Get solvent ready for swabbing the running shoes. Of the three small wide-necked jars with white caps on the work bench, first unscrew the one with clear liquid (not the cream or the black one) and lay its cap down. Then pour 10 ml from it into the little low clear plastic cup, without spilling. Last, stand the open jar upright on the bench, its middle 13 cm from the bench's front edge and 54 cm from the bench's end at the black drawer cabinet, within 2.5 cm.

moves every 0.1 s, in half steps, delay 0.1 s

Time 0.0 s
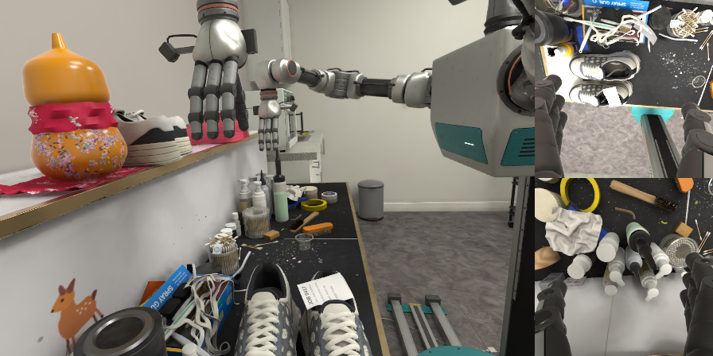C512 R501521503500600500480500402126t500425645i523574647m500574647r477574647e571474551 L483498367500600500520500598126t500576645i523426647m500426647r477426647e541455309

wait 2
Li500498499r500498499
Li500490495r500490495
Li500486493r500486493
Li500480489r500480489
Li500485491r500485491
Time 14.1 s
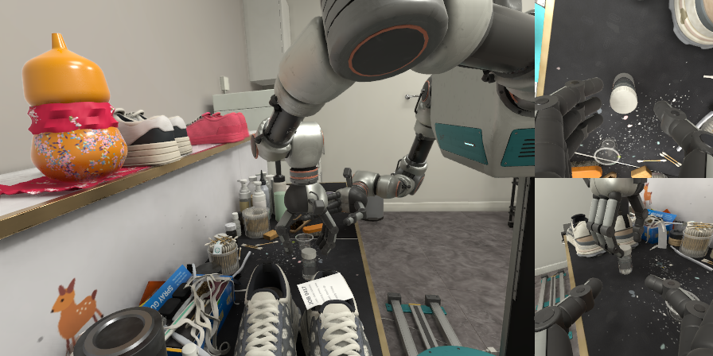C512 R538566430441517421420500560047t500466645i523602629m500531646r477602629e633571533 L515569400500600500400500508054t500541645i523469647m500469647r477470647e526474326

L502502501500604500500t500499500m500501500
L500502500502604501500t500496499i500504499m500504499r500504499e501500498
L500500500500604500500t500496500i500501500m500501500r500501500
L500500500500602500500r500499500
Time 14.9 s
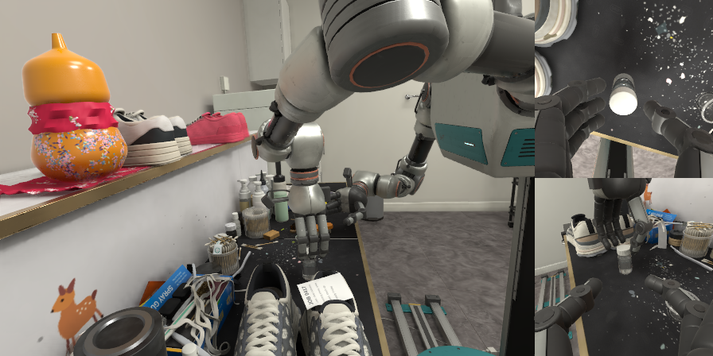C512 R538566430441517421420500560047t500466645i523602629m500531646r477602629e633571533 L515570400500600500509500600041t500531645i523472647m500472647r477472646e526477325

L500500500500604500500i500499500m500499500r500499500
L501502498500604500500e500502500
L500502500500604500500
L500500500500604500500
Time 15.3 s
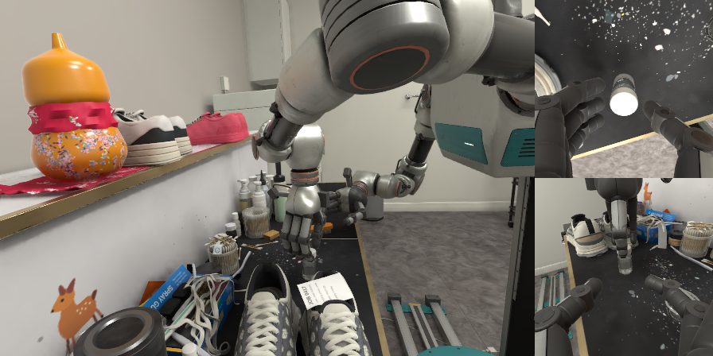C512 R538566430441517421420500560047t500466645i523602629m500531646r477602629e633571533 L515570400500600500578500563042t500531645i523471647m500471647r477471646e526478325

L500500500500602500500
L500500500501602498500e500502500
L500502500501604498500
L500502500500604500500
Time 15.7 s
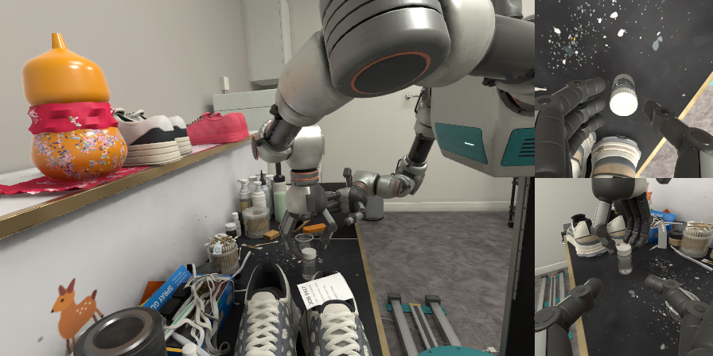C512 R538566430441517421420500560047t500466645i523602629m500531646r477602629e633571533 L515570400500600500599500489042t500531645i523471647m500471647r477471646e526479325

L500502500500604500500
L500500500500590500500e500498500
L500500500500568500500
L497500498500552500500
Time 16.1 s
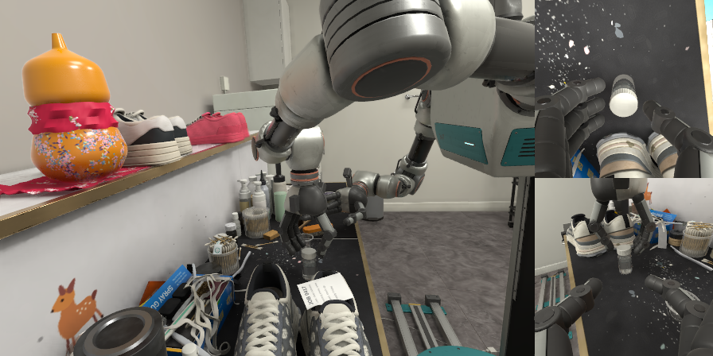C512 R538566430441517421420500560047t500466645i523602629m500531646r477602629e633571533 L515570400500600500571500430042t500531645i523471647m500471647r477471646e526479325

L491502495500542500500
R494502491 L491504495500534500500
R484504481 L492504498500526500500
R470510461 L494502499500516500500
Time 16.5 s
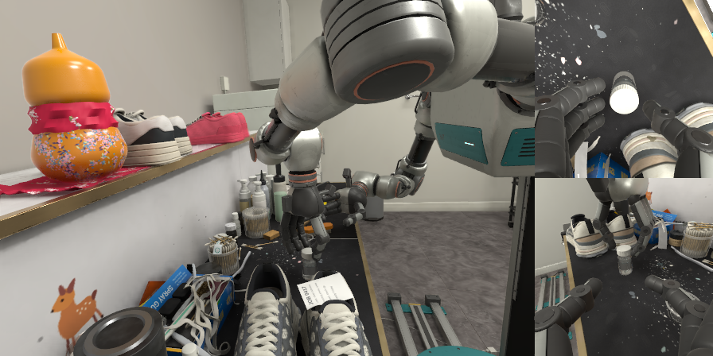C512 R536567428441517421420500560047t500466645i523602629m500531646r477602629e632572531 L514571399500600500550500413042t500531645i523471647m500471647r477471646e526480324

R455518440
R444520426
R440520421
R447522430e448512431
